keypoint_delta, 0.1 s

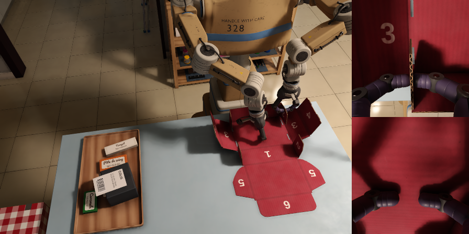R 296 1056 782, 24 97 2, -12 1 99, 22, tips 0 -21 125, 0 17 125. L 401 1001 849, 2 100 -9, -99 1 -12, 0, tips 0 9 129, 0 -6 130. Base. Camera 1054, -5 76 65, 100 7 0

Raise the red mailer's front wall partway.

R498509502501500490498499514t500497504i500507505 L501507485501501508501501508t500493496i500511494 B500500500
